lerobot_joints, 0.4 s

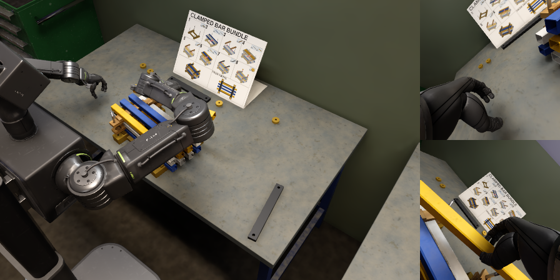R joints 98 20 -106 100 47 -67 84, 573 8 214, 15 -3 -99, 97 17 14, 20, tips 13 24 104, 19 56 105, 5 56 105, -9 36 47, -18 35 43. L joints 81 75 -108 103 44 -41 64, 514 392 84, 0 0 -100, -99 -16 0, 38, tips 12 -14 105, 20 -65 106, 5 -65 106, -8 -34 55, -18 -33 50. Torso joints 758. Base. Camera -158 -781 1190, 51 42 -75, 62 -79 -2
{"right_j1.pos": 97.5, "right_j2.pos": 20.0, "right_j3.pos": -106.4, "right_j4.pos": 100.3, "right_j5.pos": 47.2, "right_j6.pos": -66.9, "right_j7.pos": 84.1, "right_grip.pos": 25, "right_thumb_x.pos": 12.9, "right_thumb_y.pos": 23.6, "right_thumb_z.pos": 103.9, "right_index_x.pos": 19.5, "right_index_y.pos": 56.4, "right_index_z.pos": 104.8, "right_middle_x.pos": 4.7, "right_middle_y.pos": 56.2, "right_middle_z.pos": 104.9, "right_ring_x.pos": -8.8, "right_ring_y.pos": 35.8, "right_ring_z.pos": 47.2, "right_little_x.pos": -18.3, "right_little_y.pos": 35.3, "right_little_z.pos": 42.5, "left_j1.pos": 81.1, "left_j2.pos": 74.6, "left_j3.pos": -108.4, "left_j4.pos": 103.4, "left_j5.pos": 43.9, "left_j6.pos": -40.6, "left_j7.pos": 63.6, "left_grip.pos": 47, "left_thumb_x.pos": 12.4, "left_thumb_y.pos": -14.2, "left_thumb_z.pos": 104.7, "left_index_x.pos": 19.8, "left_index_y.pos": -64.7, "left_index_z.pos": 105.5, "left_middle_x.pos": 5.0, "left_middle_y.pos": -65.1, "left_middle_z.pos": 105.6, "left_ring_x.pos": -8.2, "left_ring_y.pos": -33.9, "left_ring_z.pos": 55.4, "left_little_x.pos": -18.0, "left_little_y.pos": -32.9, "left_little_z.pos": 49.9, "t1.pos": 758.4, "forward.pos": 0.0, "left.pos": 0.0, "turn_left.pos": 0.0}

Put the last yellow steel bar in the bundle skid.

{"right_j1.pos": 98.9, "right_j2.pos": 5.0, "right_j3.pos": -116.2, "right_j4.pos": 93.3, "right_j5.pos": 44.5, "right_j6.pos": -75.6, "right_j7.pos": 111.0, "right_grip.pos": 7, "right_thumb_x.pos": 14.8, "right_thumb_y.pos": 40.3, "right_thumb_z.pos": 98.7, "right_index_x.pos": 18.6, "right_index_y.pos": 48.4, "right_index_z.pos": 102.6, "right_middle_x.pos": 5.1, "right_middle_y.pos": 48.4, "right_middle_z.pos": 101.7, "right_ring_x.pos": -8.9, "right_ring_y.pos": 36.0, "right_ring_z.pos": 47.0, "right_little_x.pos": -17.9, "right_little_y.pos": 35.3, "right_little_z.pos": 42.4, "left_j1.pos": 80.9, "left_j2.pos": 74.7, "left_j3.pos": -108.3, "left_j4.pos": 103.9, "left_j5.pos": 42.7, "left_j6.pos": -41.2, "left_j7.pos": 64.9, "left_grip.pos": 47, "left_thumb_x.pos": 12.5, "left_thumb_y.pos": -14.3, "left_thumb_z.pos": 104.7, "left_index_x.pos": 19.7, "left_index_y.pos": -64.8, "left_index_z.pos": 105.5, "left_middle_x.pos": 5.0, "left_middle_y.pos": -65.1, "left_middle_z.pos": 105.6, "left_ring_x.pos": -8.2, "left_ring_y.pos": -33.7, "left_ring_z.pos": 55.0, "left_little_x.pos": -17.8, "left_little_y.pos": -32.9, "left_little_z.pos": 50.0, "t1.pos": 757.8, "forward.pos": 0.1, "left.pos": -0.1, "turn_left.pos": 0.0}
